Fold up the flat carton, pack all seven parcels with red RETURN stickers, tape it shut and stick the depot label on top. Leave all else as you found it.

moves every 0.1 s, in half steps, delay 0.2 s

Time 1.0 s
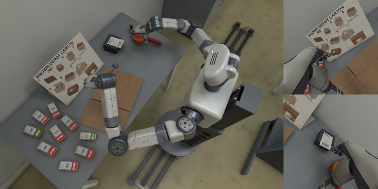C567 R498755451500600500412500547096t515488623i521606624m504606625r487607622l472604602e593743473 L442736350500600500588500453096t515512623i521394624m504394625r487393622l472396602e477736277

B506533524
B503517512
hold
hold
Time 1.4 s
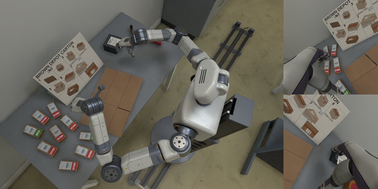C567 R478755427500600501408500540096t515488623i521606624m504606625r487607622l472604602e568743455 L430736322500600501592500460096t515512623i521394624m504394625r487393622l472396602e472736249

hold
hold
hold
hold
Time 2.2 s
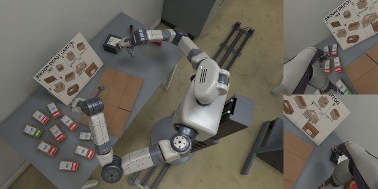C567 R478755428500600500408500540096t515488623i521606624m504606625r487607622l472604602e567743454 L431735323500600500592500460096t515512623i521394624m504394625r487393622l472396602e471736248

hold
R500492500e500492500 L500490500e500492500
R500478500e500476500 L500476500e500476500
R500460500e500460500 L500460500e500460500
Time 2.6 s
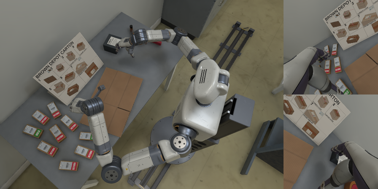C567 R478755428500600500408500540096t515488623i521606624m504606625r487607622l472604602e567743454 L430736322500600500592500460096t515512623i521394624m504394625r487393622l472396602e471736248

R502448499e498452501 L502450499e498450501
R502446499e498454501 L502448499e499452502
R500450500e498454499 L500450500e499454502
R498452501e498452499 L499452502e499454502
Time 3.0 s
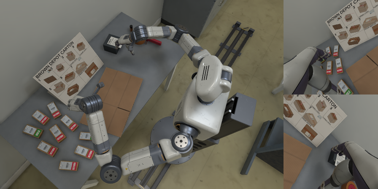C567 R478747428500600500408500540096t515488623i521606624m504606625r487607622l472604602e567736454 L431727322500600500592500460096t515512623i521394624m504394625r487393622l472396602e471729248

R498456501e500454500 L500456500e500454500
R500454500e500454500 L500454500e500454500
R500454500e500454500 L500454500e500454500
R500454500e500456500 L500456500e500456500
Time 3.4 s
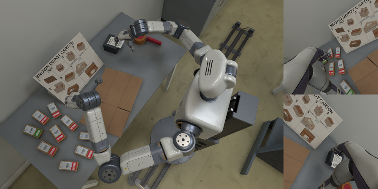C567 R478738428500600500408500540096t515488623i521606624m504606625r487607622l472604602e567727454 L430718322500600500592500460096t515512623i521394624m504394625r487393622l472396602e471720248

R500458500e500456500 L500458500e500458500
R500462500e502458499 L500462500e501460498
R500474500e506466500 L500472500e503466495
R500488500
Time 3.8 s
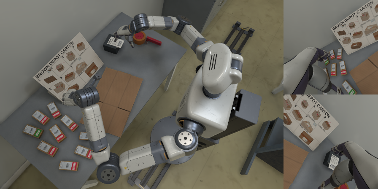C567 R478729428500600500408500540096t515488623i521606624m504606625r487607622l472604602e567718454 L430709322500600500592500460096t515512623i521394624m504394625r487393622l472396602e471711248

hold
hold
hold
hold
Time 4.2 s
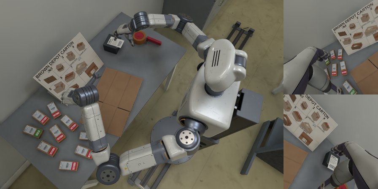C567 R478726428500600500408500540096t515488623i521606624m504606625r487607622l472604602e567713454 L431707322500600500592500460096t515512623i521394624m504394625r487393622l472396602e471707248

hold
E490501
E465505
E431509
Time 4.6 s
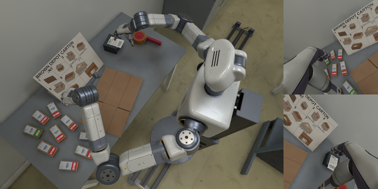C567 R478726428500600500408500540096t515488623i521606624m504606625r487607622l472604602e567713454 L431706322500600500592500460096t515512623i521394624m504394625r487393622l472396602e471707248

E403513
E391515
E402513
E432509
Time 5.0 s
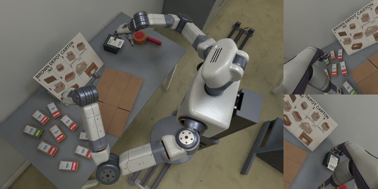C567 R478726428500600500408500540096t515488623i521606624m504606625r487607622l472604602e567713454 L430706322500600500592500460096t515512623i521394624m504394625r487393622l472396602e471707248

hold
hold
hold
hold
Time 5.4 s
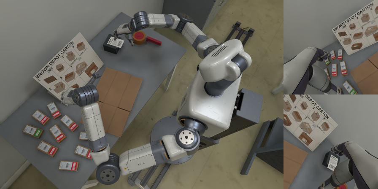C567 R478726428500600500408500540096t515488623i521606624m504606625r487607622l472604602e567713454 L430706323500600500592500460096t515512623i521394624m504394625r487393622l472396602e471707248

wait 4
R500502497497500500500
R499506492493500499500
R499510486487500500500e504502501
R498514480482500500500e504500501
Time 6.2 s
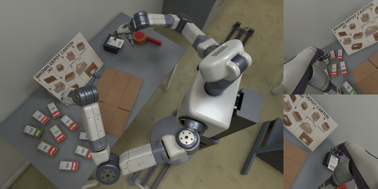C567 R478726427500600499408500540096t515488623i521606624m504606625r487607622l472604602e567713454 L430706322500600500592500460096t515512623i521394624m504394625r487393622l472396602e471707248

R500516476477500499500e510502503
R499518470470500498500e509504502
R497518466464502499500e513504503
R498518462460504498500e512504502
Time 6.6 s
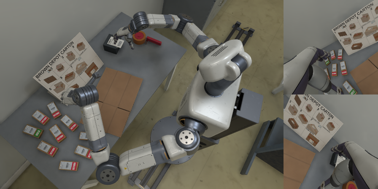C567 R478729423501599486408506539096t515488623i521606624m504606625r487607622l472604602e568714454 L430706322500600500592500460096t515512623i521394624m504394625r487393622l472396602e471707248

R499514457456506496500e512506502
R501510453449508496500e513506503
R499506452444510495500e517506504
R499500452440514493500e516506503
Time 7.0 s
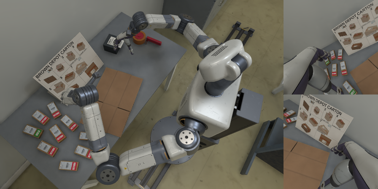C567 R478732414502591458410519538096t515488623i521606624m504606625r487607622l472604602e570715455 L430706322500600500592500460096t515512623i521394624m504394625r487393622l472396602e471707248

R498492453434518491500e519508503
R495482459429520487500e519508503
R492474467425524486500e517508501
R487466476422528483500e521508503
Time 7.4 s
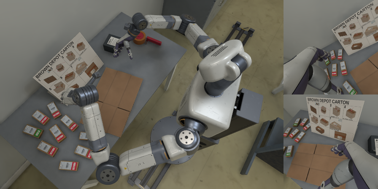C567 R477730403500565424415540535096t515488623i521606624m504606625r487607622l472604602e574716455 L430706322500600500592500460096t515512623i521394624m504394625r487393622l472396602e471707248

R482460487415534480500e523506504
R476454506412536477500e526506504
R469452527409540475500e526508504
R464454548407544471500e526506504
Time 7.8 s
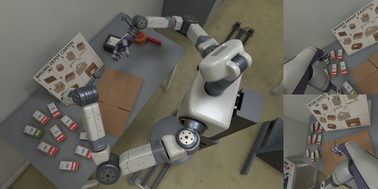C567 R474722398487517402428566521096t515488623i521606624m504606625r487607622l472604602e577718456 L430706322500600500592500460096t515512623i521394624m504394625r487393622l472396602e471707248

R460460568404546468500e526504504
R457470590401550465500e527506502
R458484614398552463500e527506502
R462502631398554463500e527506502
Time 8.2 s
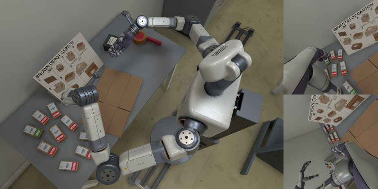C567 R465711409456462418445583491096t515488623i521606624m504606625r487607622l472604602e582719457 L430706322500600500592500460096t515512623i521394624m504394625r487393622l472396602e471707248

R469524647396556461500e527504502
R480548659395558460500e528504501
R495570664395558460500e528502501
R510590664396560461500e528502501
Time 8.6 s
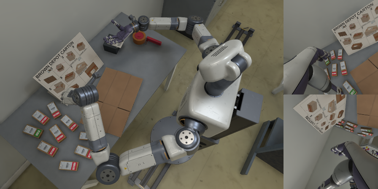C567 R457712438422441479456575451096t515488623i521606624m504606625r487607622l472604602e587720457 L430706322500600500592500460096t515512623i521394624m504394625r487393622l472396602e471707248

R528610658396562461500e527502502
R547626648398564463500e527500502
R565640637398566466500e526500501
R581640621408568466500e523496501
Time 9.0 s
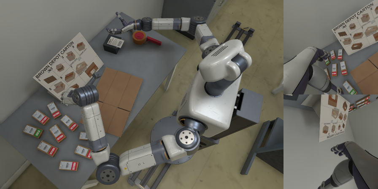C567 R460732473416474548446543428096t515488623i521606624m504606625r487607622l472604602e593720457 L430706322500600500592500460096t515512623i521394624m504394625r487393622l472396602e471707248

R595628620430568462500e520494501
R606608619456562452500e514492502
R614592613471552444500e509490502
R618580590476540442500e505488504
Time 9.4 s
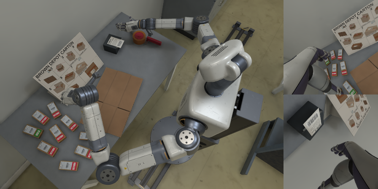C567 R477760499448529580422521441096t515488623i521606624m504606625r487607622l472604602e597719457 L430706323500600500592500460096t515512623i521394624m504394625r487393622l472396602e471707248

R617570560471528444500e505486504
R616564533464520446500e503490503
R607552510459510452500
R594540491457504458500
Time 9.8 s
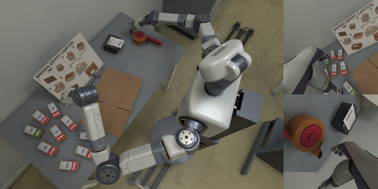C567 R502777516486557581421543456096t515488623i521606624m504606625r487607622l472604602e599717458 L430706323500600500592500460096t515512623i521394624m504394625r487393622l472396602e471707248

R585530478456498465500
R571518466454492474500
R562508461453488481500
R551498459454486487500
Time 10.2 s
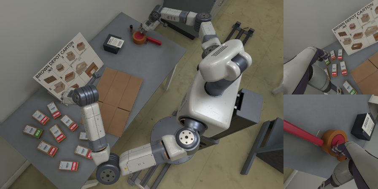C567 R522786513505579561433548443096t515488623i521606624m504606625r487607622l472604602e600715459 L430706323500600500592500460096t515512623i521394624m504394625r487393622l472396602e471707248

R541490458457486492500e502490501
R532482459460484498500e500488503
R527478462465484501500e499492504
R520476467466484506500e500496500
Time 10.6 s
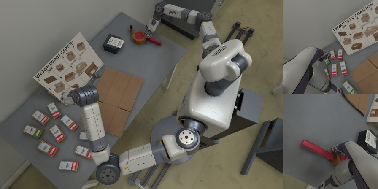C567 R532786504507593535443533424096t515488623i521606624m504606625r487607622l472604602e600714459 L430706322500600500592500460096t515512623i521394624m504394625r487393622l472396602e471707248

R516478472471486507500e499496502
R512478476475488508500
R510480479479490506500
R509482484484492507500
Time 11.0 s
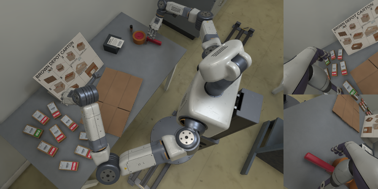C567 R535781496501599514451513414096t515488623i521606624m504606625r487607622l472604602e601713459 L430706322500600500592500460096t515512623i521394624m504394625r487393622l472396602e471707248

R506486487488494505500
R504490493492496503500
R501494496
R500498500499498502500
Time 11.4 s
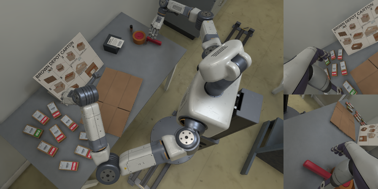C567 R537778493496600504456502410096t515488623i521606624m504606625r487607622l472604602e601712459 L430706322500600500592500460096t515512623i521394624m504394625r487393622l472396602e471707248

R500500500
hold
hold
R501510498t500509501i500491501m500491500r500491500l500493504
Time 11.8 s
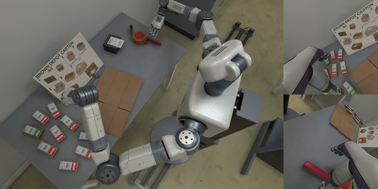C567 R537777493495600503457500410096t515488623i521606624m504606625r487607622l472604602e601712459 L430706322500600500592500460096t515512623i521394624m504394625r487393622l472396602e471707248

R501522498t500512501i500488501m500488500r500488500l500491505
R503542497t500513501i500487501m500488500r500488500l501491504
R503552497498502499500t500512500i500489500m500488500r500488500l501490504
R503548497t500512500i500489500m500488500r500488500l500492503
R501532498t500505500i500499500m500499500r500494500l500495502
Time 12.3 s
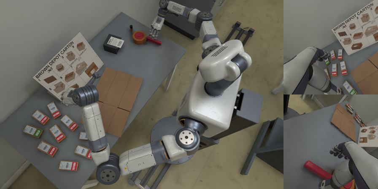C567 R537781492495600503457500410080t515500624i521594626m504595625r488595622l472596607e600714459 L430706322500600500592500460096t515512623i521394624m504394625r487393622l472396602e471707248

R501516498t501517499i500492500m500496500r500495500l500495500
Rt500505500i500497500m500498500
Rt501518498i500489499m500492499r500498500
Rt499494500i500501500m500497500
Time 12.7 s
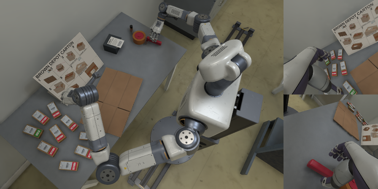C567 R538789492496600502456500410060t515511624i521585626m504588625r488585622l473587610e598717458 L430706323500600500592500460096t515512623i521394624m504394625r487393622l472396602e471707248

hold
R500506500t499500500i500495500m500496500r500495500l500494500
R500518500t500504500i500495500m500495500
R500540500t500504500i500495500m500495500r500495500l500494500
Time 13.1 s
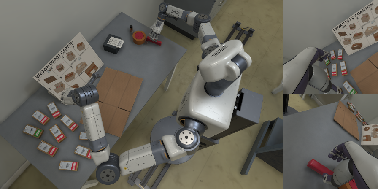C567 R538789492496600502456500410051t515516624i521581626m504582625r488583622l473585609e599717458 L430706322500600500592500460096t515512623i521394624m504394625r487393622l472396602e471707248

R500564500t500503500i500494500m500495500r500495500l500494500
R500570500t500503500m500495500r500495500l500494500
R500556500i500494500m500495500r500495500l500494500
R500532500t500503500i500494500m500495500r500495500l500495500
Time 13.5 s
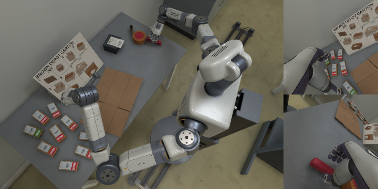C567 R538796492496600502456500410041t515519624i521574626m504576625r488577622l472577609e595721457 L431706322500600500592500460096t515512623i521394624m504394625r487393622l472396602e471707248

R500514500t500503500i500494500m500495500r500495500l500495500
Rt500503500i500494500m500495500r500495500l500495500
Rt500504500i500494500m500495500r500495500l500495500
Rt500504500i500494500m500495500r500495500l500495500
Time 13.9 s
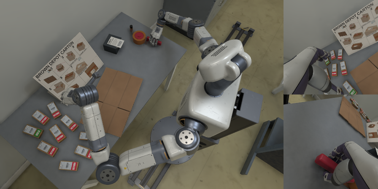C567 R538804492496600502456500410030t515523624i521566626m504569625r488570622l472570609e591725455 L430706322500600500592500460096t515512623i521394624m504394625r487393622l472396602e471707248

Rt500504500i500493499m500495500r500495500l500495500
Rt500499500i500498499m500495500r500495500l500495500
Rm500495500r500495500l500495500
Rm500495500r500495500l500495500
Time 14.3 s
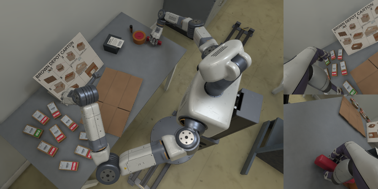C567 R538804492496600502456500410021t515526624i521560626m504563625r488564622l472564609e591725455 L430706322500600500592500460096t515512623i521394624m504394625r487393622l472396602e471707248

Rt500502500m500499500r500494500l500496500
Rt501510498i500497499m500500499l501500500
R500500500t502519496i500493498m500498499r500498499l501499500
Rt502523494i500491497m500496498r500495498
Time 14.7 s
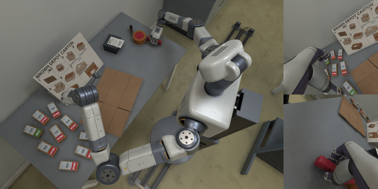C567 R538804492496600502456500410021t515523625i521559625m504559626r488559622l472558609e591725455 L430706322500600500592500460096t515512623i521394624m504394625r487393622l472396602e471707248

Ri499491497m500495498
Ri499489496m500493497r501494498l500498499
Rt501521494
R505500494500502500500e515490505
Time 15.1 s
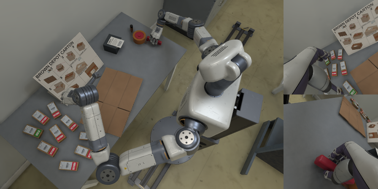C567 R538804492496600502456500410017t515527624i521559625m504559625r487559622l472559609e591725455 L430706322500600500592500460096t515512623i521394624m504394625r487393622l472396602e471707248

R513500488500504500500m501495498
R529498472500510500500
R542498457499514502500
R562496437499518502500
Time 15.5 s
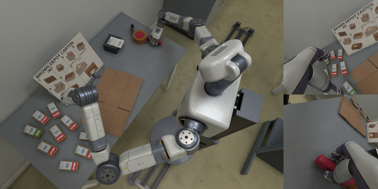C567 R539804491496600502455500410017t516526625i521558625m504558625r488557622l472557609e594724456 L430706323500600500592500460096t515512623i521394624m504394625r487393622l472396602e471707248

R572496425500522503500
R580496416500524500500
R581496411500526500500
R582496410499526502500
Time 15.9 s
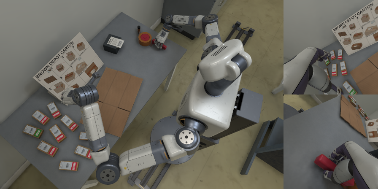C567 R549804480496600503446500416017t516527625i521558625m504558625r488557622l472557609e615715457 L430706323500600500592500460096t515512623i521394624m504394625r487393622l472396602e471707248

R580498413499526502500
R566498432499520502500
R547498451500514500500
R534498466500510500500t499521493e514474493
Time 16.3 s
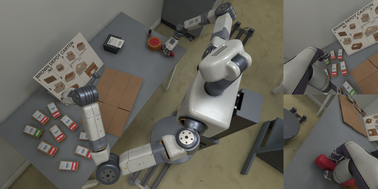C567 R565803463496600504432500427017t516527625i521558625m505558625r488557622l472557609e627694456 L430706322500600500592500460096t515512623i521394624m504394625r487393622l472396602e471707248

R531498466498510499500e522482490
R533498465499510502500e527488486
R539498460499512502500e537490481
R543498455499512502500e546492476
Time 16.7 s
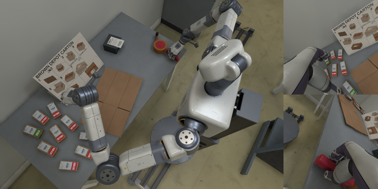C567 R573803454497600504426501433017t516527624i521558625m505558625r488557622l472557609e630686455 L430706323500600500592500460096t515512623i521394624m504394625r487393622l472396602e471707248

R542498454500514500500e549490473
R546500450500514500500e549494471
R552502445500516500500e554496464
R551500446500516500500e558496460
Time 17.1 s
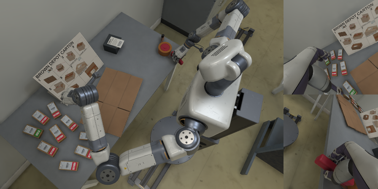C567 R581803446497600504420500439017t516527624i521558625m505559625r488558622l472557609e638684451 L430706323500600500592500460096t515512623i521394624m504394625r487393622l472396602e471706248

R546502450498514499500e550500463
R535500462500510500500e541502467
R524500475500508500500t498521494i499488496l501500500e529504475
R513500488
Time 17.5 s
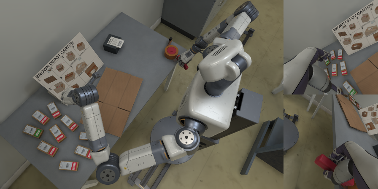C567 R590803436498600504415500448017t516527624i521558625m505558625r488557622l472557609e648683443 L430706322500600500592500460096t515512623i521394624m504394625r487393622l472396602e471707248

R505500494
hold
hold
hold
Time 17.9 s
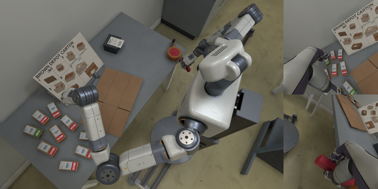C567 R594803432498600504413500451017t515526624i520558625m505558625r488557622l473558609e652683440 L430706323500600500592500460096t515512623i521394624m504394625r487393622l472396602e471707248

Rt499511497i500494498m500497499r500498499
Rt500499500i500499500m500499500r500500501
Rt500498500i500502500m500502500r500502500l500502500
Rt500496500i500504500m500505500r500504500l500505500
Rt500492500i500513500m500514500r501510499l498515501
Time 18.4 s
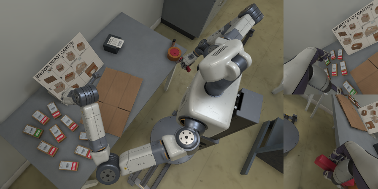C567 R594803432498600504413500451018t515525625i520559625m504559625r487558623l473558609e652683440 L430706323500600500592500460096t515512623i521394624m504394625r487393622l472396602e471707248

Rt500483499i500523500m500518500r500521499l499517501
Rt500489500i500519500m500515500l499519501
Rt500495500m500511500l501513500
Ri501502500r500506500l501508499
